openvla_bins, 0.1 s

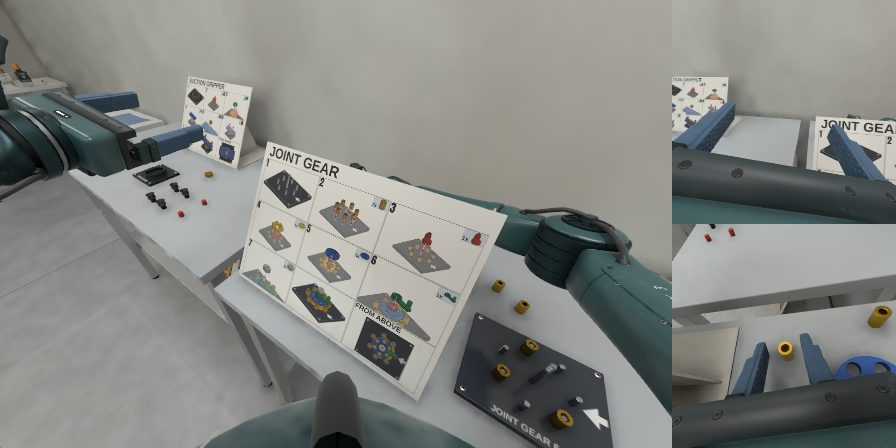R -16 -28 676, -72 20 67, 47 -57 68, 38. L -254 -155 351, 38 -53 75, 88 46 -12, 110. Base. Camera 1296, 0 -77 -64

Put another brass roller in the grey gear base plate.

127 131 131 128 128 128 88 128 128 128 128 128 128 255 128 128 128
